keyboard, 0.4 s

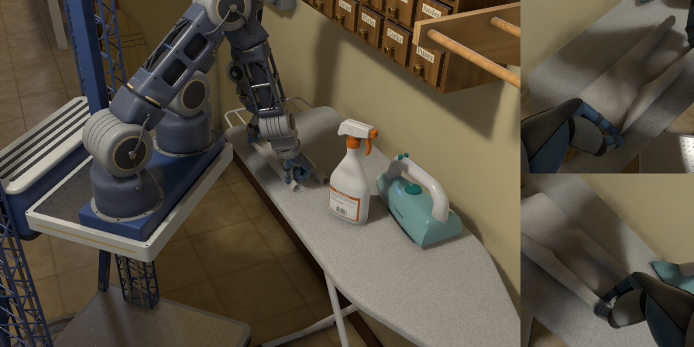R 66 924 1292, -28 96 2, 90 26 35, 0, tips 13 32 103, 14 45 104, 6 37 56, -8 35 50. L -33 921 1492, -33 85 -41, -82 -48 -32, 0, tips 12 -27 105, 15 -38 104, 5 -38 53, -9 -36 47. Camera 1825, -1 57 82, 100 2 0

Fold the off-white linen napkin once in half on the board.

R> a5 f1 s2 L> a9 f1 s3
